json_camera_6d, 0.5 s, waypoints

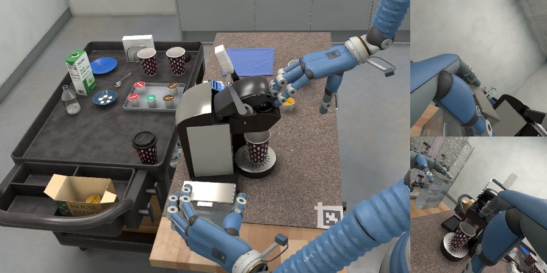R 316 -107 1442, -35 72 60, -92 -13 -37, 154, tips 26 -18 196, 37 167 198, 7 168 199, -22 168 194. L 15 165 1206, 0 -55 83, 99 11 8, 138, tips 26 12 198, 37 -139 201, 5 -165 200, -23 -161 194. Camera 1156, -10 -74 -67
{"right": {"position": [0.316, -0.107, 1.442], "rotation": [0.190, 0.677, -0.711, -0.918, -0.134, -0.373], "gripper": 0.154, "thumb": [0.026, -0.018, 0.196], "index": [0.037, 0.167, 0.198], "middle": [0.007, 0.168, 0.199], "ring": [-0.022, 0.168, 0.194]}, "left": {"position": [0.015, 0.165, 1.206], "rotation": [0.136, -0.826, -0.548, 0.991, 0.111, 0.079], "gripper": 0.138, "thumb": [0.026, 0.012, 0.198], "index": [0.037, -0.139, 0.201], "middle": [0.005, -0.165, 0.200], "ring": [-0.023, -0.161, 0.194]}}

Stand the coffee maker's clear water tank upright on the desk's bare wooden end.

{"right": {"position": [0.319, -0.105, 1.442], "rotation": [0.193, 0.672, -0.715, -0.935, -0.094, -0.341], "gripper": 0.143, "thumb": [0.026, -0.017, 0.196], "index": [0.038, 0.165, 0.199], "middle": [0.008, 0.157, 0.201], "ring": [-0.022, 0.168, 0.194]}, "left": {"position": [0.016, 0.169, 1.208], "rotation": [0.133, -0.834, -0.535, 0.991, 0.111, 0.075], "gripper": 0.143, "thumb": [0.026, 0.015, 0.197], "index": [0.038, -0.142, 0.201], "middle": [0.006, -0.169, 0.199], "ring": [-0.023, -0.164, 0.194]}}
